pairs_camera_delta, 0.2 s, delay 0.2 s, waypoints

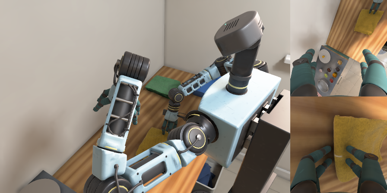R 132 200 1268, -14 93 33, -46 23 -86, 35, tips 18 -25 131, 19 26 131, -19 26 131, -19 -26 131. L -90 46 735, -28 54 79, 94 33 11, 112, tips 19 66 131, 19 -66 131, -19 -66 131, -19 67 131. Base. Camera 987, -4 -77 -63

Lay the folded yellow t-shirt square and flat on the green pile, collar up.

R: position x=-1 y=+2 z=+0 rotation rx=+0.0 ry=+0.0 rz=+0.1 grip=-3 thumb thumb_x=+0 thumb_y=+3 thumb_z=+0 index index_x=+0 index_y=-4 index_z=-1 middle middle_x=+0 middle_y=-4 middle_z=+0 ring ring_x=+0 ring_y=+4 ring_z=-1 | L: thumb thumb_x=+0 thumb_y=+0 thumb_z=+0 index index_x=+0 index_y=+0 index_z=+0 middle middle_x=+0 middle_y=+1 middle_z=+0 ring ring_x=+0 ring_y=+0 ring_z=+0 | base forward=+0 left=+0 turn_left=+0.0
